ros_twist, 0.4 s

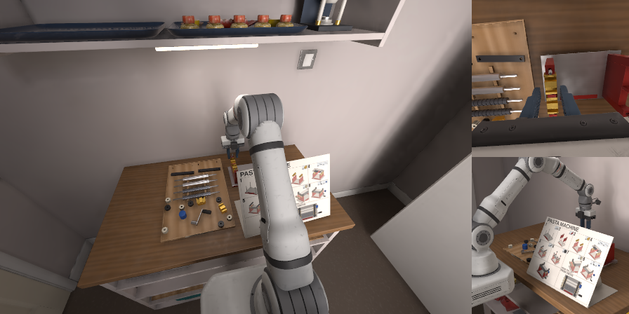R 681 25 1004, 0 0 -100, 4 -100 0, 33. Base. Camera 6 135 1608, 73 -14 -67, -18 -98 0

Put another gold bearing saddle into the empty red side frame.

twist: {linear: {x: -0.110, y: 0.118, z: 0.051}, angular: {x: 0.00, y: 0.00, z: 0.85}}
gripper: {position: 0.033}
cmd_vel: {linear: {x: 0.000, y: 0.000}, angular: {z: 0.000}}
